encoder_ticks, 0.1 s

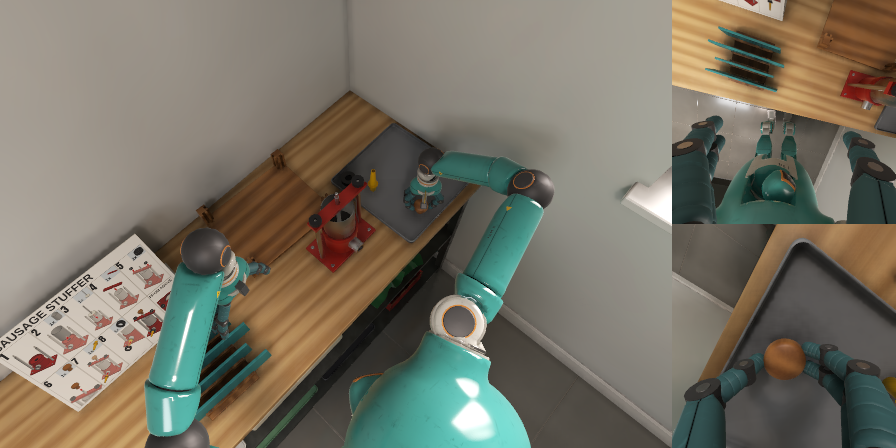R joints 109 118 -125 95 -75 58 146, 307 -621 844, 1 -1 -100, 91 42 0, 39, tips 0 -29 146, 12 27 147, -12 27 147. L joints 137 33 -67 67 -64 112 -17, 439 -30 1227, 0 0 -100, 0 -100 0, 126, tips 0 75 145, 12 -74 147, -12 -74 147. Torso joints 443. Base. Camera 90 81 2076, 29 -36 -88, -84 -54 -6
3290,3387,621,3134,1194,2704,3711,39,0,-29,146,12,27,147,-12,27,147,3602,2423,1289,2815,1315,3325,1853,126,0,75,145,12,-74,147,-12,-74,147,443,0,0,2048

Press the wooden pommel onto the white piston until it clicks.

3289,3387,621,3134,1194,2704,3711,21,0,1,133,12,5,139,-12,4,139,3602,2423,1289,2815,1315,3325,1853,126,0,75,145,12,-74,147,-12,-74,147,443,0,0,2048
